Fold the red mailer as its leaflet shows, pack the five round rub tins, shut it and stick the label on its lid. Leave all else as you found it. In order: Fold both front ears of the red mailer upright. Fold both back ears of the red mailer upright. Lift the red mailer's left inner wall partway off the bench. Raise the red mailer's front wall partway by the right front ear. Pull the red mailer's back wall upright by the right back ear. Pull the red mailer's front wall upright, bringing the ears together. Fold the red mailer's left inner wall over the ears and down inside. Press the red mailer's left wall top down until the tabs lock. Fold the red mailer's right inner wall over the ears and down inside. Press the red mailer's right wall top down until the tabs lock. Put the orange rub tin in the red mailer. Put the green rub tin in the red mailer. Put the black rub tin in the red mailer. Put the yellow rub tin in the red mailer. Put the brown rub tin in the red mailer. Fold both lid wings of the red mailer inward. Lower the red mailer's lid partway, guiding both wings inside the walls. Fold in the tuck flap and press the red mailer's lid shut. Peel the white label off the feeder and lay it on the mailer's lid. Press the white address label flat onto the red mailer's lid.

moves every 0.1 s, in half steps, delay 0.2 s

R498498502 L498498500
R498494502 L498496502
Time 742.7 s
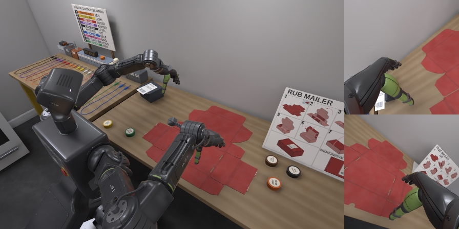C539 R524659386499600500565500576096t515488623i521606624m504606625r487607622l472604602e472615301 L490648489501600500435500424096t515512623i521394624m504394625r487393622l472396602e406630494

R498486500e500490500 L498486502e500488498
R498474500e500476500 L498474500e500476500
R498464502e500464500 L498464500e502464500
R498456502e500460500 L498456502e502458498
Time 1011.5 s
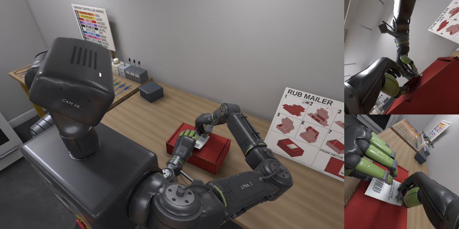C539 R525676427499600506427495568011t515534625i521560625m504560625r487560621l472562609e562631336 L515670412531547583465586463033t515479624i521432626m504432625r487431621l472429610e417680382

L491498492t497498500
L492498490
L492498490
L490496488e498498502
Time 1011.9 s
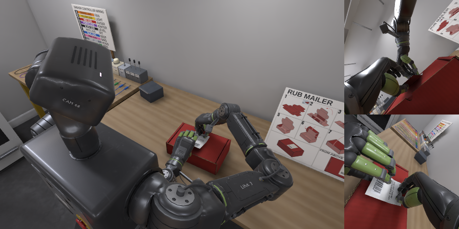C539 R525676427499600506427495568011t516534625i521560625m504560625r487560621l472562609e562631336 L515670411531547583466586463029t516476625i521432626m504432625r487431621l472429610e417680381

Rt497499500 L492498488t500499500
L493500493t502499500
L493500493t502500500
L494498491
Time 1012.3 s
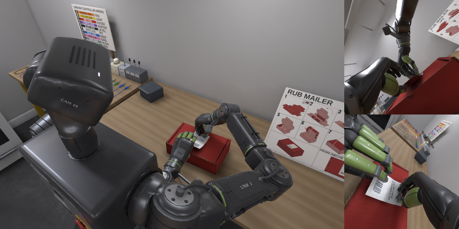C539 R525676426499600507427495568011t515534624i521560625m504560625r487560621l472562609e562631336 L513670409531547583465586463029t513475625i521432626m504432625r487431621l472429610e416680381

L492498490
hold
hold
Rt499499500
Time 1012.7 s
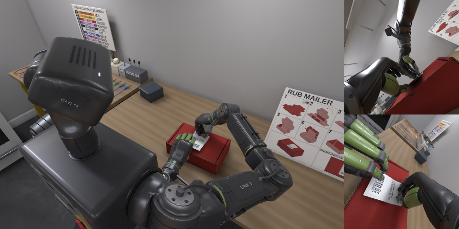C539 R525676426499600507427495568011t515534624i521560625m504560625r487560621l472562609e562631336 L512670407531547583465586463029t515475625i521432626m504432625r487431621l472429610e415681380

hold
L500500500
hold
L485492505t500511500i500488500m500489500r500489500l501489500
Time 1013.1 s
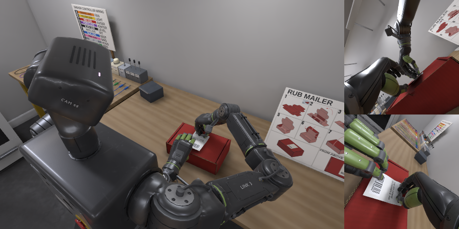C539 R525676427499600507427495568011t515534624i521560625m504560625r487560621l472562609e562631336 L512670407530547583465586463029t515475625i521432626m504432625r487431621l472429610e415681380

Rt499499501 L461476513498502500500t500523500i500477500m500478500r500479500l499478498
R496502497 L439468533496506497500t500522500i500478500m501480500r500481501l500479497
R495484495 L426472559497506495500i500487499m501487499r500487500
R487472481 L421480577497506495500e406472566
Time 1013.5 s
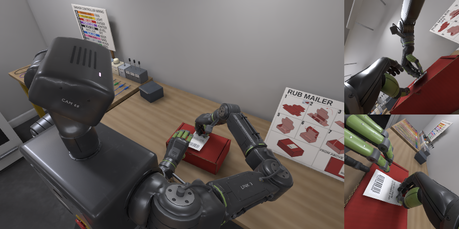C539 R525676426499600507427495568010t515535624i521560625m504560625r487560621l472562609e562631336 L507667408532548582465586463061t515491625i521414626m504415626r487415622l472412609e411681381

R473470458t501500500 L420480579497508493500
R470490454 L421478577497508493500m500499500
R481514470 L423480575497506495500
R492528486 L422480579497506495500
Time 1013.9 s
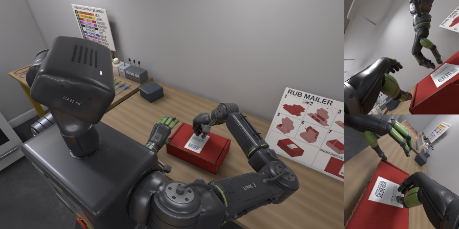C539 R522672422499600506427495568012t514533625i521560625m504560625r487560621l472562609e564630333 L493663423537549579466586463078t515500625i521407625m504407625r487407622l472405607e392675394

R499532496 L422482581497506495500
R500522500 L440484560499504496500
R500516498t500501500 L471490527
R499504496e502496498 L495498505500500500500
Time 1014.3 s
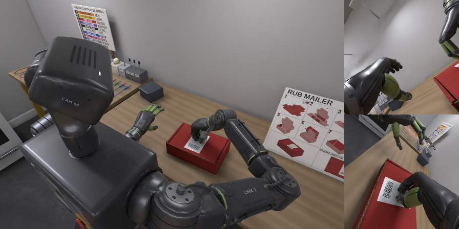C539 R520676419499600507427495568012t515533625i521560625m504560625r487560621l472562609e564633330 L474658441544549575467587462078t515500625i521406625m504407625r487407622l472405607e370660405

R497484493e507486497
R488470479 L502500500
R474470456
R471490450
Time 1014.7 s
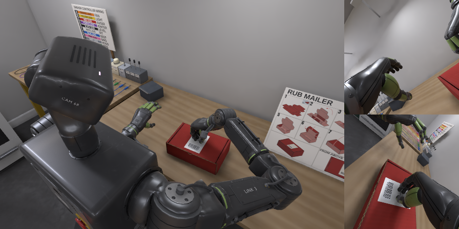C539 R520675418499600506427495568011t515534625i521560625m504560625r487560621l472562609e565631330 L473658443545549575467587462078t515500625i521406625m504407625r487407622l472405607e366655406

R482514466
R494528487
R498530498
R498522500
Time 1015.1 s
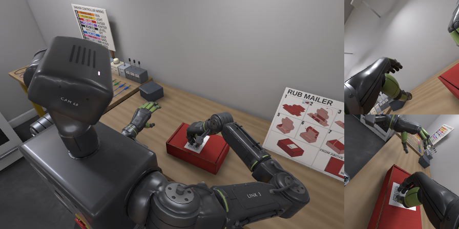C539 R515674410499600507427495568011t515534625i521560625m504560625r487560621l472562609e567631324 L472658443545549575467587462078t515500625i521406625m504407625r487407622l472405607e366655406

R498514498
hold
hold
hold
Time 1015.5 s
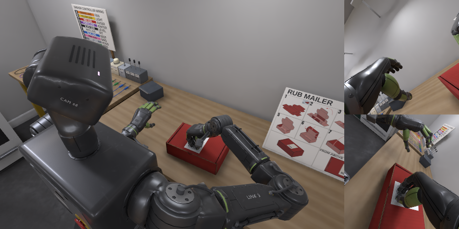C539 R515677410499600507427495568011t515534625i521560625m504560625r487560621l472562609e567633324 L472658443544549575467587463078t515500625i521406625m504407625r487407622l472405607e366655406

hold
hold
L502500500
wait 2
L500500500
hold
R500508498t500494499i500506500m500505500r500506500l500506500 Lt500506500i500494500m500493500r500493500l500495498
R500482498t500479499i500516500m500515500r500513500l498517500 Lt501512498i500488499m500487500r500487500l500490495
R505452495t501463498i500525500m500528500r500526500l500526500
R528434481506500501500t500461499i500534500m500533500r500534500l498529496
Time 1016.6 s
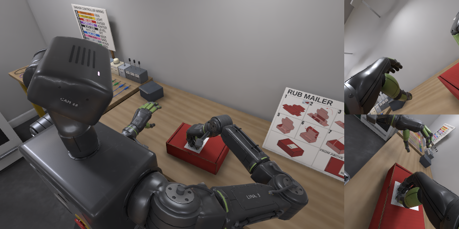C539 R515677410499600506427495568012t515534624i521561625m504561625r487562621l472563609e567633324 L473658443544549575467587462082t515502625i521404625m504405625r487405622l472403606e366655406

R551442465508500501500t500474499i500528500m500525501r500530500l500521494
R570462452509500504500t500489499m500518499r500518499l502512495 Lt500501500
R581480448509498504500t500497499i500507498l502507496
R587488447509498504500t500499500r500503500e516484413
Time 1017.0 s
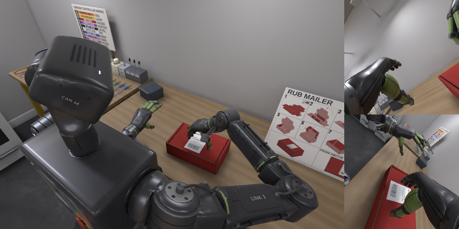C539 R521666407499600509427493568093t515491624i521599626m504597626r487599622l470597606e570628318 L472658443545549575467587462096t515512623i521394624m504394625r487394622l472397603e366655406

R587488447512500502500i500503499
R585486447512500502500
R583488446510498502500
R583488446510498502500
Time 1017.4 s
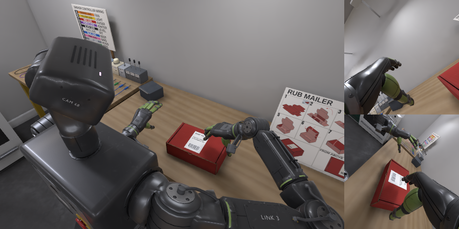C539 R539663396496598518427485567096t515488623i521605625m504606625r487607622l473602604e573625300 L473658443544549575467587462096t515512623i521394624m504394625r487394622l472397603e366656406

R585488447509500504500
R585488449509500504500
R579488450510500502500
R547492468
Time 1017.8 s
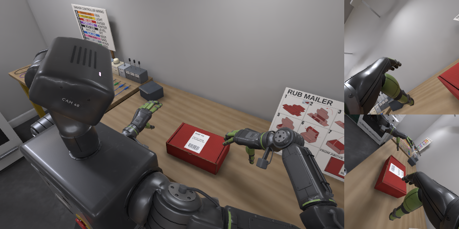C539 R557660385494596526427478565096t515488623i521606624m504606625r487607622l473602604e573622285 L473658443544549575467587462096t515512623i521394624m504394625r487394622l472397603e366656406

R514496490502500500500
R498498500
hold
hold
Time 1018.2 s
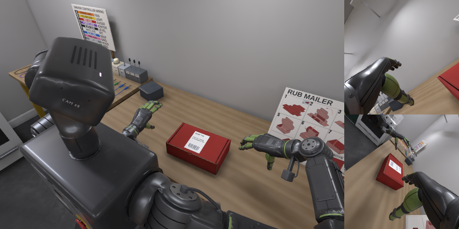C539 R569659378492595530427474564096t515488623i521606624m504606625r487607622l473602604e572621279 L473658443544549575467587463096t515512623i521394624m504394625r487394622l472397603e366656406

hold
R498498500
L496496497
hold
hold
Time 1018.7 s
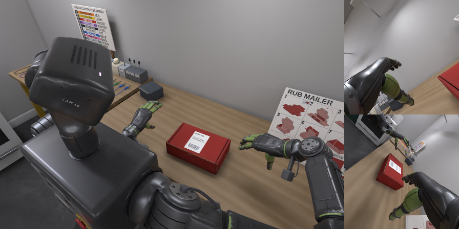C539 R569659378492595530427474564096t515488623i521606624m504606625r487607622l473602604e572621279 L473658443544549575467587462096t515512623i521394624m504394625r487394622l472397603e366656406

hold
hold
hold
hold
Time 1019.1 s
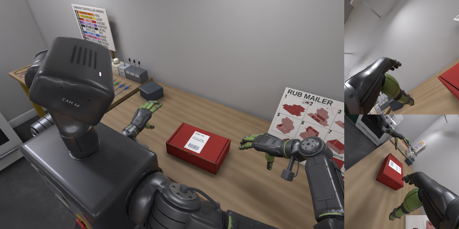C539 R569659378492595530427474564096t515488623i521606624m504606625r487607622l473602604e572621279 L473658443544549575467587462096t515512623i521394624m504394625r487394622l472397603e366655406

hold
hold
hold
hold
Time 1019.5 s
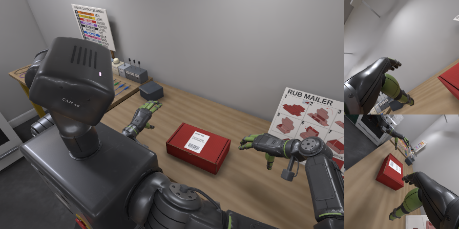C539 R569659378492595530427474564096t515488623i521606624m504606625r487607622l473602604e572621279 L473658443544549575467587462096t515512623i521394624m504394625r487394622l472397603e366655406

hold
hold
hold
hold
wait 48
done
